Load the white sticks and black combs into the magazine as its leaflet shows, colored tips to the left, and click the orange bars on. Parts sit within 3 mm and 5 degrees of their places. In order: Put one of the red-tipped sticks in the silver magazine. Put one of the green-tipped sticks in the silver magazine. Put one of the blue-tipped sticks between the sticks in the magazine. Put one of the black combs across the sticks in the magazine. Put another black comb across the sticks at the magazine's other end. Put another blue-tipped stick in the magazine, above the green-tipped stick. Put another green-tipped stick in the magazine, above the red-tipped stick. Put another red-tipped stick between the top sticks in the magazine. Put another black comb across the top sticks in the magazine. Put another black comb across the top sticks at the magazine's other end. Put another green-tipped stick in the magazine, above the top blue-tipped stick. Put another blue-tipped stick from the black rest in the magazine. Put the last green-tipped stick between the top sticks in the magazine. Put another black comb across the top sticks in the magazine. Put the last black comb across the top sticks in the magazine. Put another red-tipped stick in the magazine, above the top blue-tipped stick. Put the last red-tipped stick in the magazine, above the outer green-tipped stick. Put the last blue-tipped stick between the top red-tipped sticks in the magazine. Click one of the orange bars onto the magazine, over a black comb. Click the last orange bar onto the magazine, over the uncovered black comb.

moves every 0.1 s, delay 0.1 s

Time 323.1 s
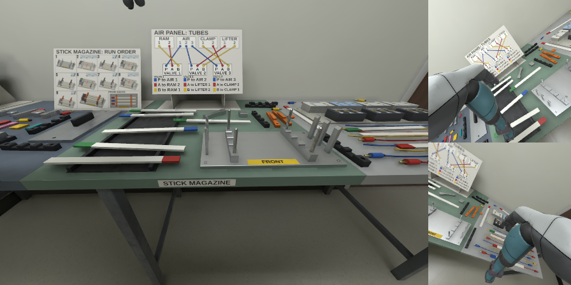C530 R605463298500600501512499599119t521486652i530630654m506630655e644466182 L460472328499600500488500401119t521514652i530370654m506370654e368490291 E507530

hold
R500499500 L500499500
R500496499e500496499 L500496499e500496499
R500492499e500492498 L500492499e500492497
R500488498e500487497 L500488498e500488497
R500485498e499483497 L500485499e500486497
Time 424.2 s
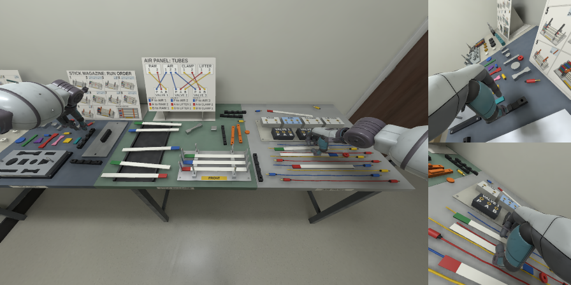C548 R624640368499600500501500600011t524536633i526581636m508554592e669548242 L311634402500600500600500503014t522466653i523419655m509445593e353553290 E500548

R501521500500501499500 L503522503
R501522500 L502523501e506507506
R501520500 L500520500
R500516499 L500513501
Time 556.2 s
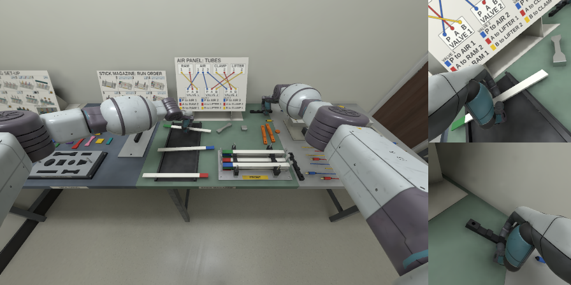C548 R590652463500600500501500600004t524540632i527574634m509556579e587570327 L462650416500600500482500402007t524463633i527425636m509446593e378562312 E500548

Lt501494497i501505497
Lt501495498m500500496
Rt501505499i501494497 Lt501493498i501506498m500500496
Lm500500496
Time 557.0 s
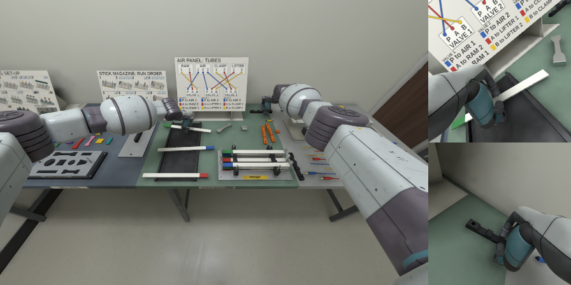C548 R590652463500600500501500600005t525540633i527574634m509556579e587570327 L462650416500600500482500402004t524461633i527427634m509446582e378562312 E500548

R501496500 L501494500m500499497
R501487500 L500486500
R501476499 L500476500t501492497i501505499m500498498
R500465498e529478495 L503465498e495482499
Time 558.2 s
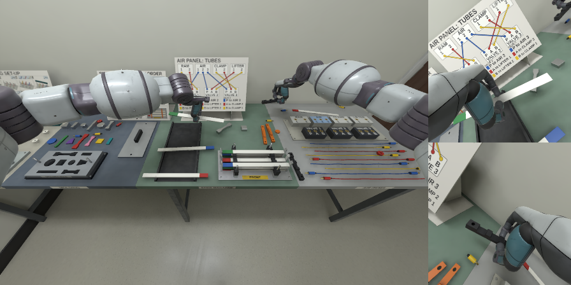C548 R600618444501600501478499598004t525540633i527574634m509556579e626551310 L482618402501600501487501401004t524461633i527429635m509444578e378548314 E500548

R530495442499479502500e546503453 L556499462499496501500e531503519
R531499440499478502500e541504453 L556500462500496501500e535504521
R531498440499478501500e536503454 L556501461500496500500e539505521
R532499439498478501500e532502455 L555501461499496500500e541505520
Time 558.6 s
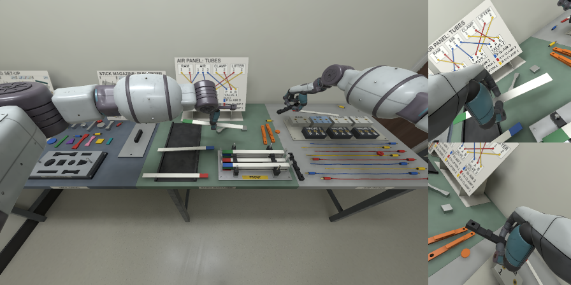C548 R612616421501600501451499587004t525540633i527574634m509556579e646551291 L504617386500600501493501400004t524461633i527429635m509444578e389549321 E500548

R531497440498478501500e528500457 L555499461499496500500e546505520
R531499440498478502500e525499458 L555500461499496501500e550506519
R531499441499479502500e522498459 L555501461499497501500e553507517
R532498441499479501500e519496460 L556500462500497500500e555506515
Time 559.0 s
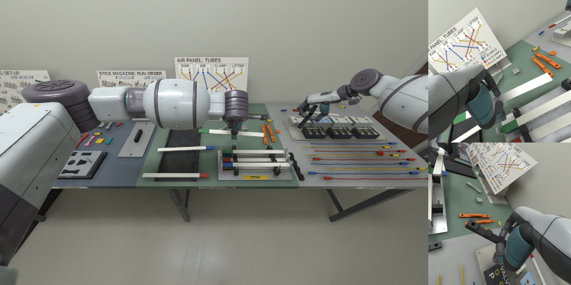C548 R625615394500600501426499567004t525540633i527573634m509556579e660551267 L528617368500600500499500400004t524461633i527429635m509444578e412552331 E500548

R531498440498478501500e517494462 L554501462500496500500e557507513
R531498440498478501500 L547505466500496500500e553510509
R531498441499478501500 L539508473500497501500e545510506
R531498441499478501500 L526511483e530509502
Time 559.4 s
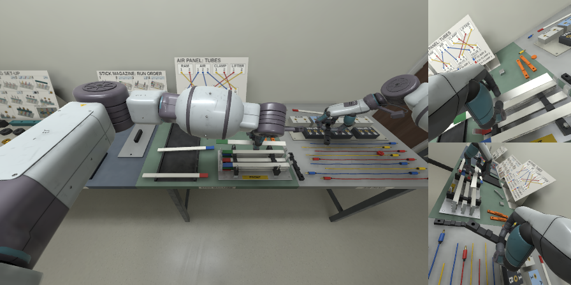C548 R636615373500600501411500546004t525540633i527573634m509556579e665549255 L546618356501600501504501400004t524461633i527429635m509444578e428555334 E500548

R531499440498479501500 L514512490e517508501
R530498442498479500500 L504508497e505504500
R527499445498480500500
R523498456499484500500
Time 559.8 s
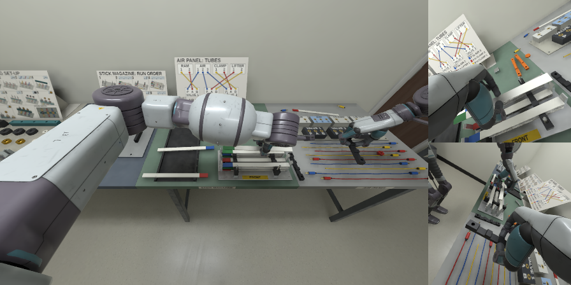C548 R647614349500600501402500518004t525540633i527574634m509556579e670545240 L551622352500600501505501400004t524461633i527429635m509444578e437558335 E500548

R517499468499488501500
R510500483
R504500494498497500500 L500500500
hold
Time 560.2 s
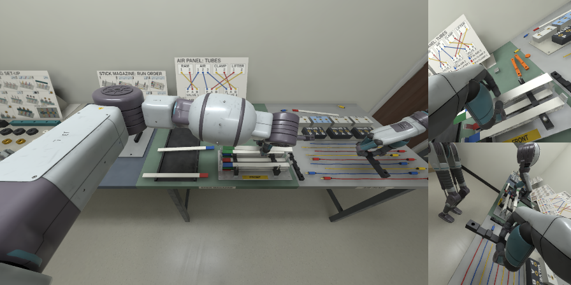C548 R653614338500600501400500505004t525540633i527573634m509556579e671542232 L551622352500600501505501400004t524461633i527429635m509444578e437558335 E500548

hold
L500500500
R501500500
Lt501491496i500504499
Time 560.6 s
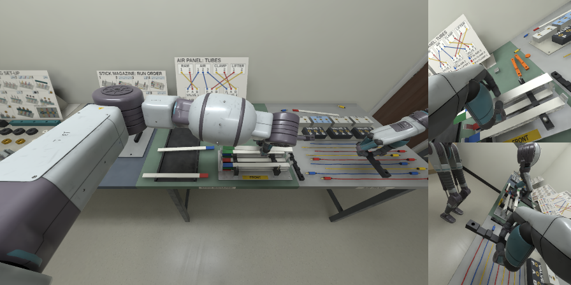C548 R653614338500600500400500504004t525540633i527573634m509556579e671543233 L551622352500600501505501400004t524461633i527429635m509444578e437558335 E500548

hold
hold
L500503500499499500500
L500506499
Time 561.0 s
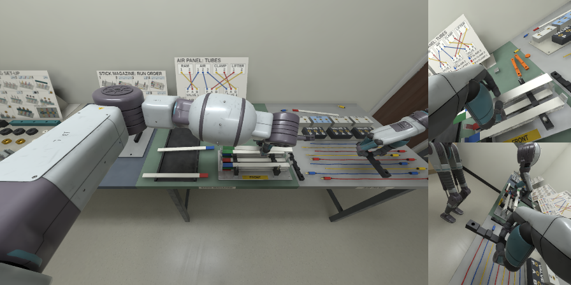C548 R653614338500600500400500504004t525540633i527573634m509556579e671543233 L551622352500600501505501400004t524461634i527428635m509444578e437558335 E500548

L500510499500498499500
L500512499501498499500
L500515499500498500500
L500517499500498500500
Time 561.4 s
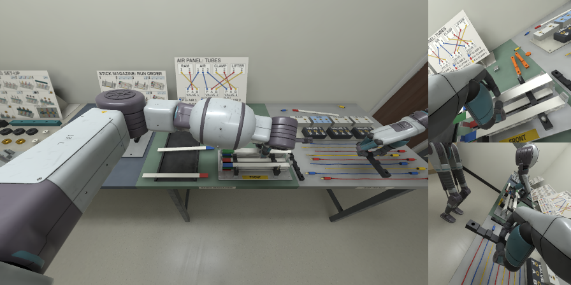C548 R653614338500600500400500504004t525540633i527573634m509556579e671543233 L551626352501600501507500400004t524461634i527428635m509444578e437561334 E500548

L500519499e503508498
L500520500e502508498
L500519500e502508498
L500519499e501511498
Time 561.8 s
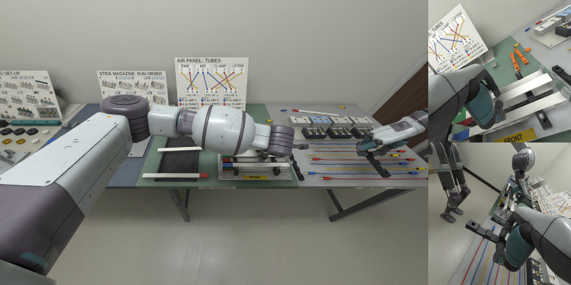C548 R654614338500600500400500504004t525540633i527573634m509556579e671543233 L551634352501600500509500400004t524461634i527428635m509444578e438564333 E500548

L500514500e501507498
L500510500
hold
hold
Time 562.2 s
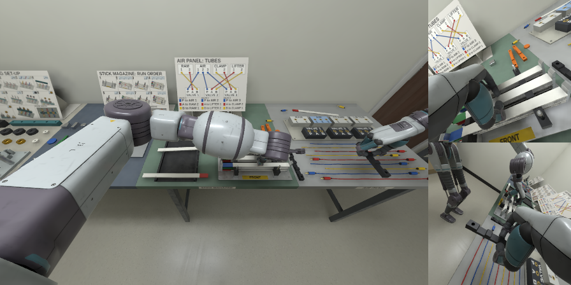C548 R654614338500600500400500504004t525540633i527573634m509556579e671543233 L552639352501600501509501400004t524461633i527428635m509444578e439568333 E500548

L500503500
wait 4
Lt501496498i500502500
Lt501500500i500501500
Lt500501500i500499500
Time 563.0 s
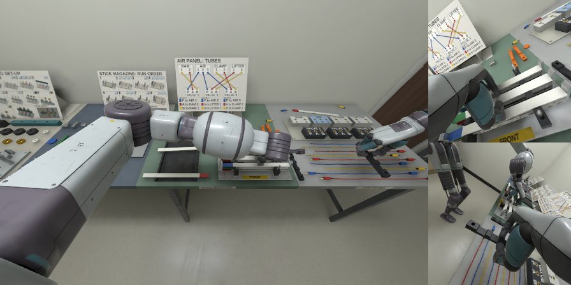C548 R654614338500600500400500504004t525540633i527573634m509556579e671543233 L552639352501600501509501400004t524461633i527428635m509444578e439568333 E500548

Lt500501500
Lt500501500i500498500
Lt500502500
Lt500506500i499493500m500500501
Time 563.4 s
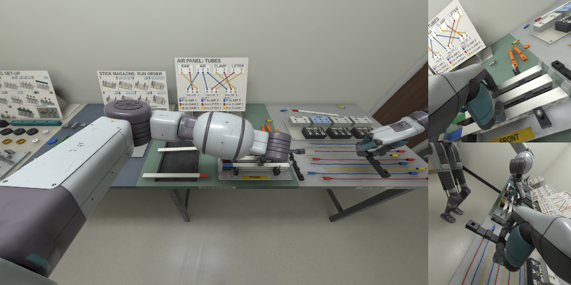C548 R654614338500600500400500504004t525540633i527573634m509556579e671543233 L552639352501600501509501400006t524462633i527428634m509444578e439568333 E500548

Lt500506501i498490501m500501506
Li498490501m500502509
Li499492502m500502509
L499498500t501503501i499494502m500500507
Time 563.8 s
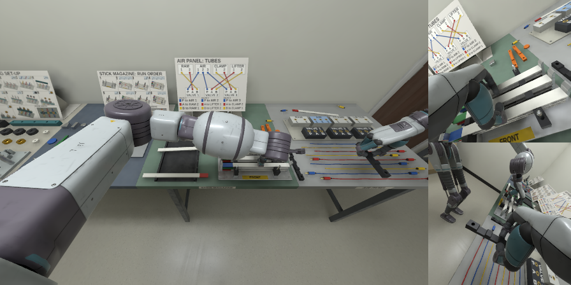C548 R654614338500600500400500504004t525540633i527573634m509556579e671543233 L552639352501600501509501400012t524466633i526420634m509446586e439568333 E500548

L499490500i499495502m500499505
L497479501i499496502
L493469501t500498500m500500502e493482504
L483468500t499496499i500502500e482480503
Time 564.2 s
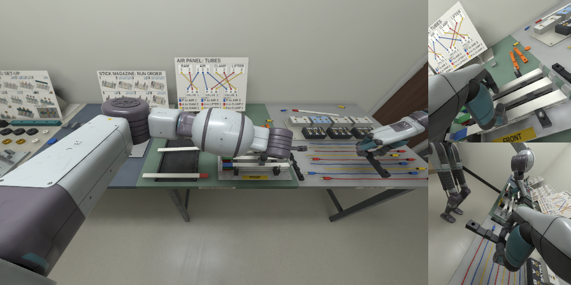C548 R653614338500600500400500504004t525540633i527573634m509556579e671543233 L550631351501600501509501400017t525468634i525415636m509446592e437564333 E500548

L469475499i501504499e468483500
L453486498499501500500i501504499e452488495
L441494497499502500500t500499500e440492489
L433497498e433492484
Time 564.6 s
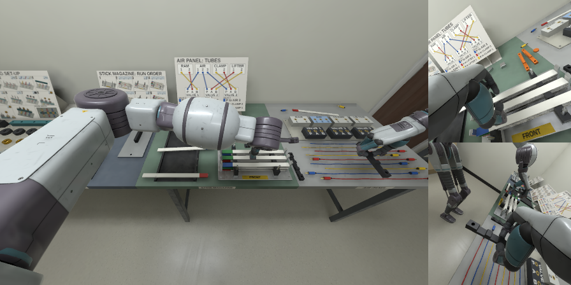C548 R653614338500600500400500504004t525540633i527573634m509556579e671543233 L534624351501600500508500400011t524464633i526419635m509446593e420559332 E500548

L431495498500502501500e431490479
L432495497e431489475
L432495497e431488470
L432496497499501500500e432488465
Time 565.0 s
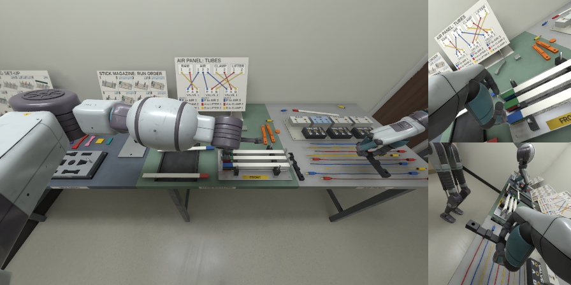C548 R654614338500600500400500504004t525540633i527573634m509556579e671543233 L510623350501600501506501400011t524464633i526419635m509446593e399556325 E500548

L432495497499502500500e433488459
L432494497e435487454
L431494498500502501500e438487449
L433496497e442488446
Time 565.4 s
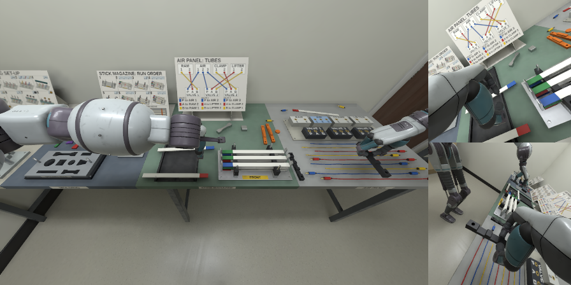C548 R654614338500600500400500504004t525540633i527573634m509556579e671543233 L483620349501600500504500400011t524464633i526419635m509446593e372551309 E500548

L435496497e447489443
L444495498499501500500e457490448
L455496499e468492457
L472499499e481495473
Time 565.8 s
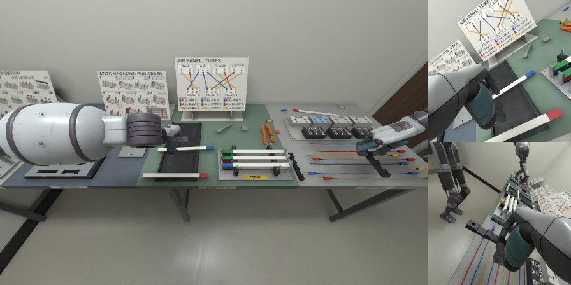C548 R654614338500600500400500504004t525540633i527573634m509556579e671543233 L458619348500600500501500400011t524464633i526419635m509446593e350546288 E500548

L487498501
L498501500
hold
hold
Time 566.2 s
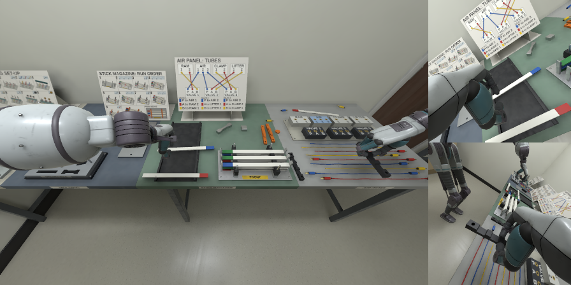C548 R653614338500600500400500504004t525540633i527573634m509556579e671543233 L453618348500600500501500400011t524464633i526419635m509446593e345545280 E500548

hold
B500499500
B500497500
B500494500
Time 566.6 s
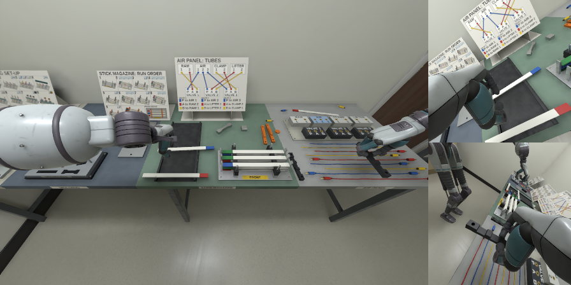C548 R654614338500600500400500504004t525540633i527573634m509556579e671543233 L453619348500600500501500400011t524464633i526419635m509446593e346545281 E500548

B500491500
B500488500
B500486500
B500484501
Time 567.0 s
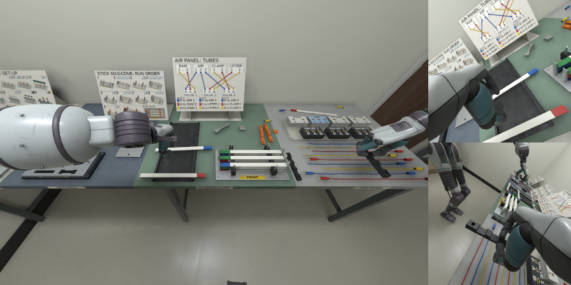C548 R654614338500600500400500504004t525540633i527573634m509556579e671543233 L453619348500600500501500400011t524464633i526419635m509446593e345545281 E500548

R500500500 B500482501
B500479501
B500477500
B500474500
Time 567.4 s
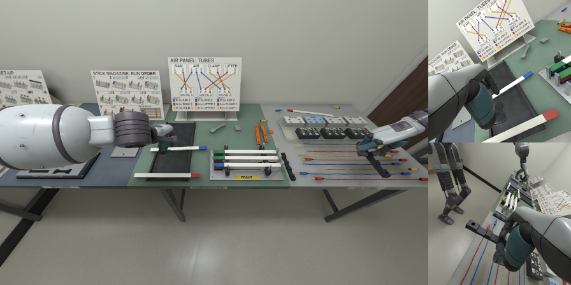C548 R654614338500600500400500504004t525540633i527573634m509556579e670543233 L453619348500600500501500400011t524464633i526419635m509446593e345545281 E500548

B500472500
B500470501
B500469501
B500467501
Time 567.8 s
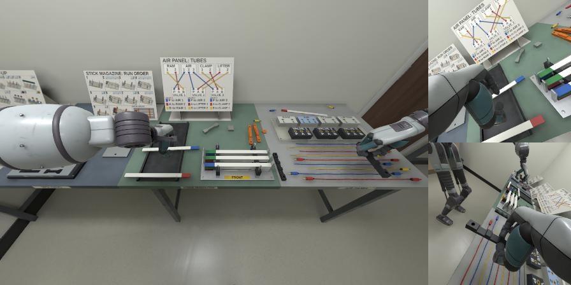C548 R653614338500600500400500504004t525540633i527573634m509556579e670543233 L453619348500600500501500400011t524464633i526419635m509446593e344545281 E500548

B500465500
B500464501
B500462501
B500461501
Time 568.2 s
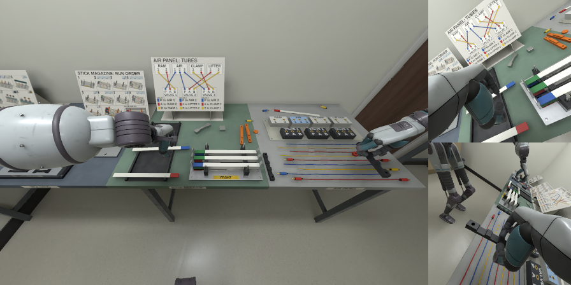C548 R653614338500600500400500504004t525540633i527573634m509556579e669543233 L453619348500600500501500400011t524464633i526419635m509446593e344545281 E500548

B500460500
B500459501
B500458501
B500457501
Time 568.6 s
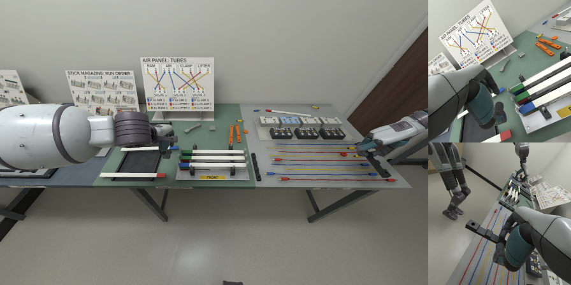C548 R653614338500600500400500504004t525540633i527573634m509556579e669543233 L453619348500600500501500400011t524464633i526419635m509446593e343545281 E500548

B500457501
B500456501
B500456501
B499456500
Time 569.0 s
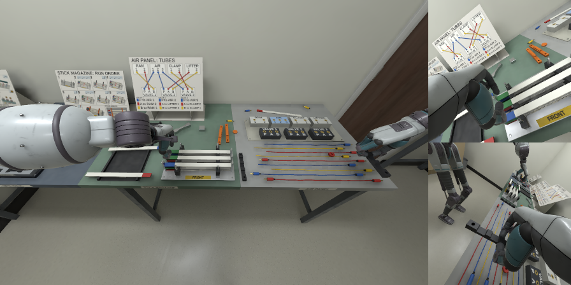C548 R653614338500600500400500504004t525540633i527573634m509556579e669543233 L453619348500600500501500400011t524464633i526419635m509446593e343545281 E500548

B499456501
B500456501
B500457501
B500458501
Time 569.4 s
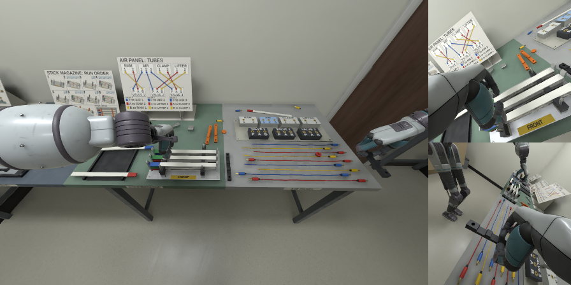C548 R653614338500600500400500504004t525540633i527573634m509556579e669543233 L453618348500600500501500400011t524464633i526419635m509446593e343545281 E500548

B500458501
B500459501
B500460500
B500461500
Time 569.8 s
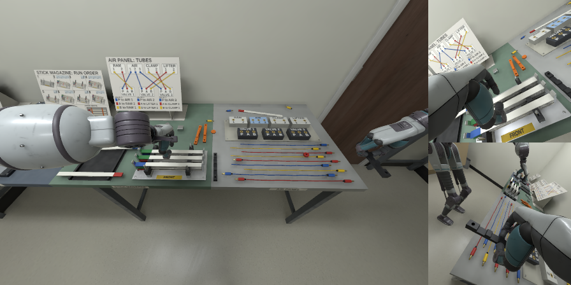C548 R653614338500600500400500504004t525540633i527573634m509556579e669543233 L453619348500600500501500400011t524464633i526419635m509446593e343545281 E500548

B500462501
Rt499505498 B500464501
B500465501
B500467500
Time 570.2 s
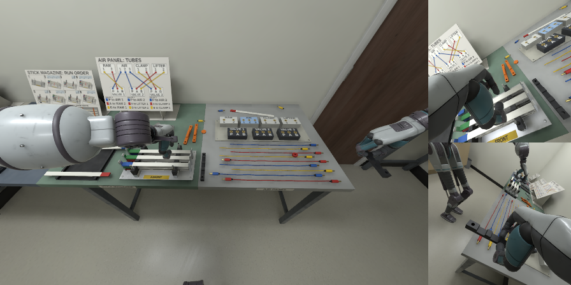C548 R653614338500600500400500504004t524540633i527574634m509556579e669543233 L453619348500600500501500400011t524464633i526419635m509446593e343545281 E500548

B500469501
B500471501
B500472501
B500475500
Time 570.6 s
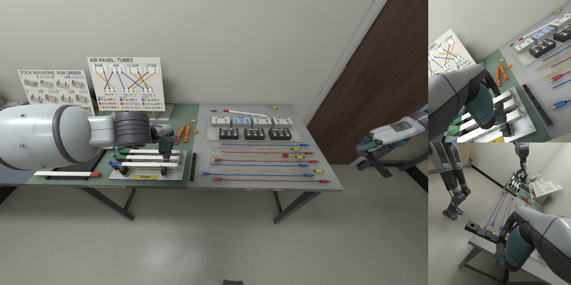C548 R653614338500600500400500504004t524540633i527574634m509556579e670543233 L453619348500600500501500400011t524464633i526419635m509446593e344545281 E500548

B500477500
B500479500
B500481501
B500484501
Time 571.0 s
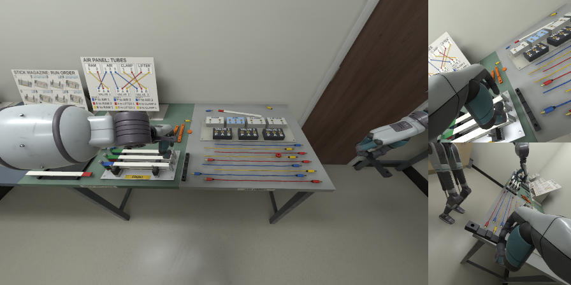C548 R653614338500600500400500504004t524540633i527574634m509556579e670543233 L453619348500600500501500400011t524464633i526419635m509446593e344545281 E500548

B500487500
B500489500
B500492500
B500494500
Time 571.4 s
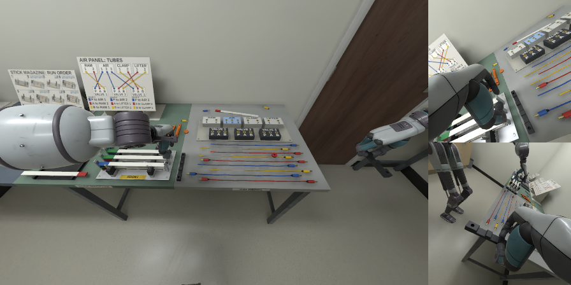C548 R653614338500600500400500504004t524540633i527574634m509556579e671543233 L453619348500600500501500400011t524464633i526419635m509446593e345545281 E500548

hold
Rt501505499
hold
hold
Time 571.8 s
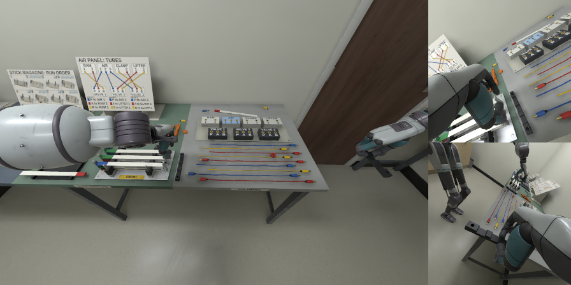C548 R653614338500600500400500504004t524540633i527574634m509556579e671543233 L453619348500600500501500400011t524464633i526419635m509446593e345545281 E500548

hold
hold
L502505500i500502500
L503512500i499500500
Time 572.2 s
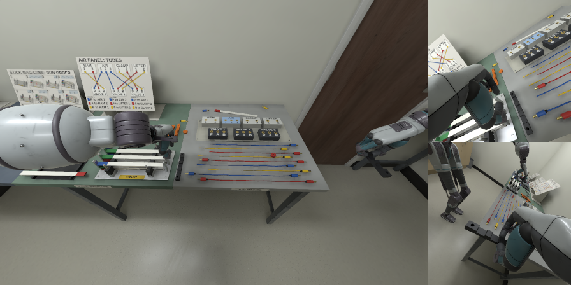C548 R653614338500600500400500504005t524540633i527574634m509556579e671543233 L453619348500600500501500400011t524464633i526419635m509446593e345545281 E500548

L504520501500501500500t500499499i500502499m500500499
L505525501t501500500i500501500m499500500
L506528501500502500500t500501500i500501500
L506528500t500498500i500502500m500500499e506511507
